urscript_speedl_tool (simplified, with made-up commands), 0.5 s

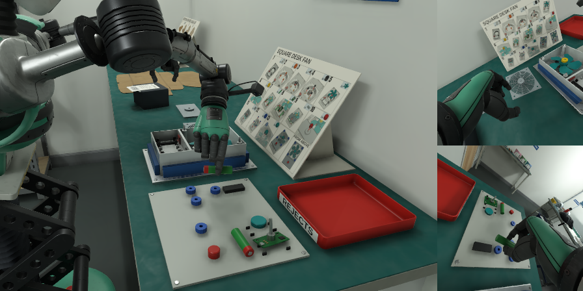R 4 364 678, -3 99 -14, 0 -14 -99, 4, tips 15 32 124, 16 60 125, 7 44 64, -10 41 57, -22 41 52. L -171 264 1101, 6 96 -29, -98 0 -21, 29, tips 15 -16 125, 15 -77 125, 6 -44 74, -10 -40 66, -21 -39 60. Base. Camera 433, 1 42 91, 100 -2 0

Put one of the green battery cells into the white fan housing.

right: speedl(in_tool([-0.173, -0.167, -0.071, -0.44, 0.01, -0.51]), a=5)
right: rq_move(255)
right: set_thumb([0.000, 0.000, 0.000])
right: set_index([0.000, 0.000, 0.000])
right: set_middle([0.000, 0.002, -0.003])
right: set_ring([0.000, 0.000, 0.000])
right: set_little([-0.001, 0.002, -0.001])
left: speedl(in_tool([0.000, 0.000, 0.000, 0.00, 0.00, 0.00]), a=5)
left: rq_move(176)
left: set_thumb([0.000, 0.000, 0.000])
left: set_index([0.000, 0.000, 0.000])
left: set_middle([0.000, 0.000, 0.000])
left: set_ring([0.000, 0.000, 0.000])
left: set_little([0.000, 0.000, 0.000])
set_base([0.000, 0.000, 0.000])
